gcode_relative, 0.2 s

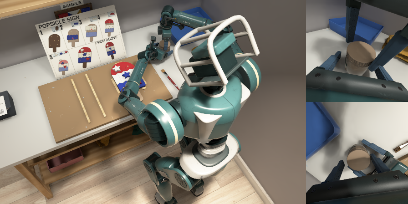R 566 -216 75, 0 -1 -100, -86 52 -1, 79. L 564 -214 35, 28 -88 -39, -95 -30 0, 93. Base. Camera -318 565 1158, 44 -36 -82, -59 -81 4

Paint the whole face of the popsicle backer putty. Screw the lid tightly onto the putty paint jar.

T1 G91 G1 X-0.9 Y-0.6 Z19.2 A0.0 B0.0 C0.9 S79.5
T2 G91 G1 X-0.2 Y0.9 Z0.6
